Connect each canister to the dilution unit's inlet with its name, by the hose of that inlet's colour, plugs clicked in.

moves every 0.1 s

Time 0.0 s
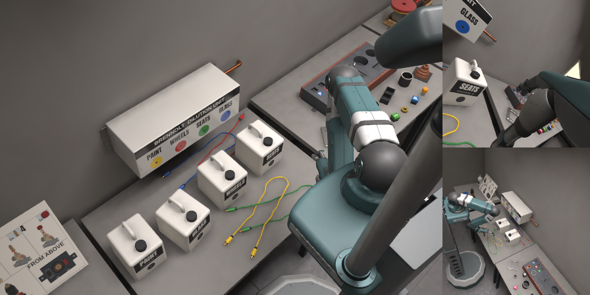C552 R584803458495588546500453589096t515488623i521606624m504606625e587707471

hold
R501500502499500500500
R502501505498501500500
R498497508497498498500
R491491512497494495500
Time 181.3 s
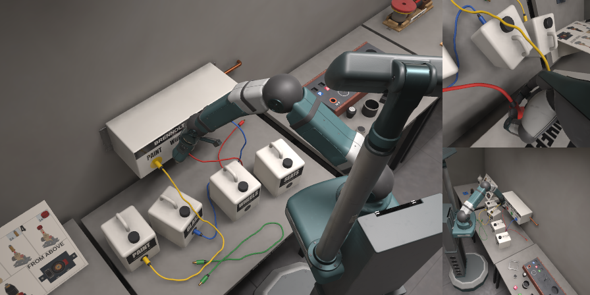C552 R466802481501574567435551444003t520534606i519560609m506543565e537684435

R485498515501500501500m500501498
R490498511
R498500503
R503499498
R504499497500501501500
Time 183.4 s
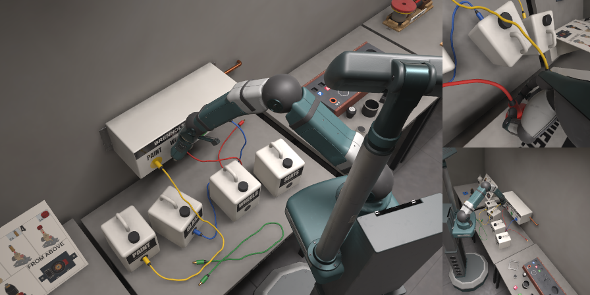C552 R465801481500574567434551444005t521533606i518561610m506544563e537684435

Rt498491501i498511498m500500503
R501500500t498491501i499509498m500499506
Rt497496500i499505499m500498507
Ri500500499m500500506
Rt499501499i500499500m500501505
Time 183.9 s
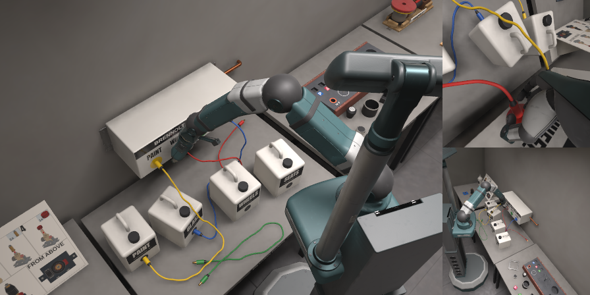C552 R465801481500574567434551444018t518524607i517571608m506542570e537684435

Rm500501504
hold
hold
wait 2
R500497498
R500492495500499500500
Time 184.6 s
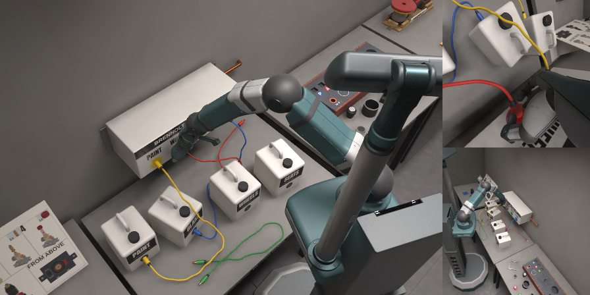C552 R465801481500574567434551444017t518524606i517570608m506543574e538684435

R501483489500498500500
R501473483500497500500
R501476485
R500488492
hold
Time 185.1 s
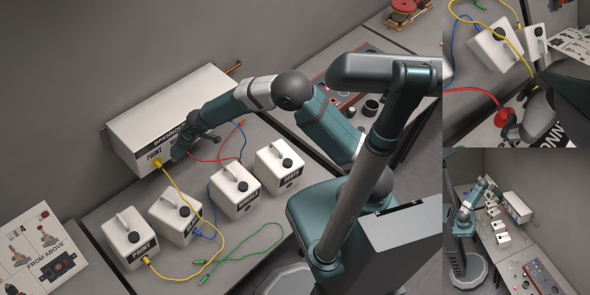C552 R466791475498574567436551442017t518524606i517570608m506543574e542677431

hold
R503500500
R514496500500502501500
R526494501500504502500
R538501507499508502500
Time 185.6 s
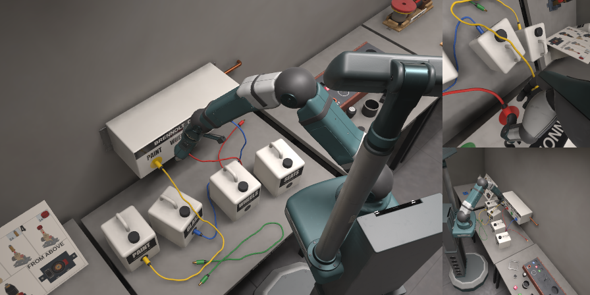C552 R471790475499574567434550444017t518524606i517570608m506543574e545673430

R545510514499511503500
R547515518499512503500
R547516519500512503500
R547515519500512503500
R549514518499513503500
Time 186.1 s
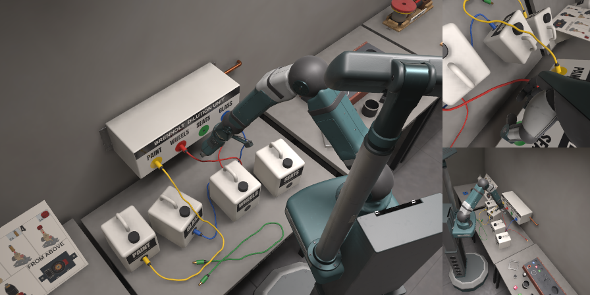C552 R496797483509575566420545459017t517524606i517570608m506543574e553669436

R549513518499514503500
R549512518500514503500
R549512519500514503500
R549512520500515503500
R548514523500515503500
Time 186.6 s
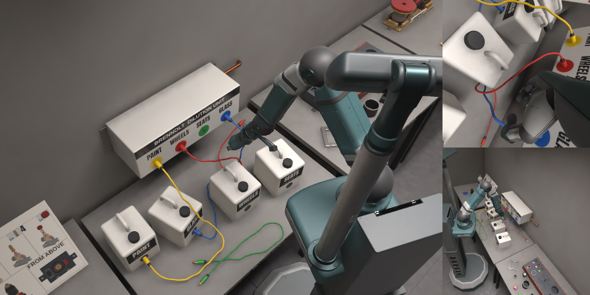C552 R523804492521576561410539483017t517524606i517570608m506543574e560669444

R545515527501516503500
R540517532501516504500
R535519537501517504500
R526521542500515504500
R516523546500514504500
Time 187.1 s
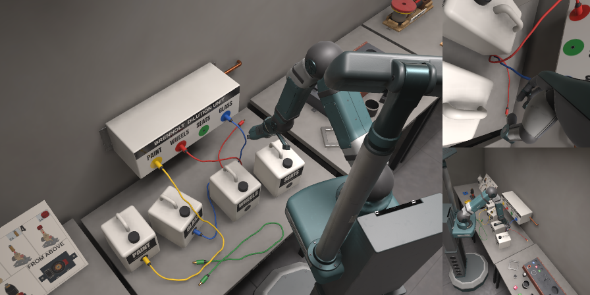C552 R542814510533578553406533511017t517524606i517570608m506543574e566678459

R505524548500511504500
R497522544499509503500
R496513527
R498504509
hold
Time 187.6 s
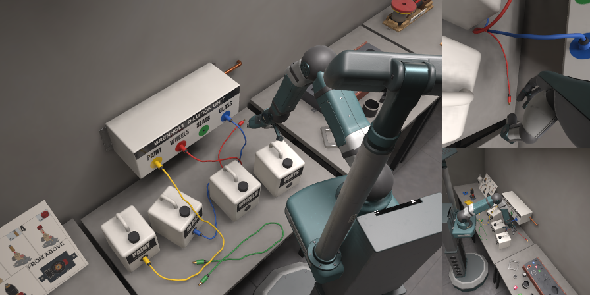C552 R543823527537580547407529523017t517524606i517570608m506543574e566689468

hold
hold
hold
R499499500
hold
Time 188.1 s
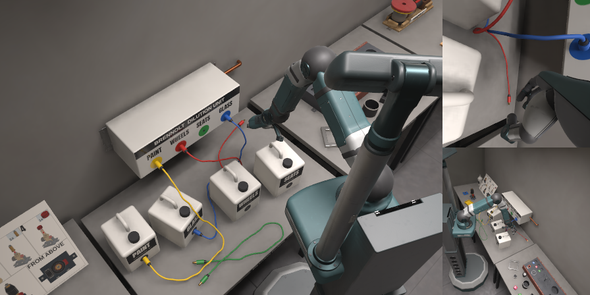C552 R543823527537580548407529523017t517524606i517570608m506543574e566689468

hold
hold
R500502500
R500508500e500508500
R500513500e500513500
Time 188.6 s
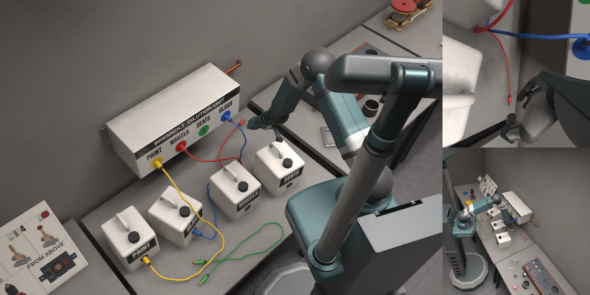C552 R543825527537580548407529523017t517524606i517570608m506543574e566691469

R500513500e500513499
R500507500
hold
R500499500
R500500500
hold
R500501501
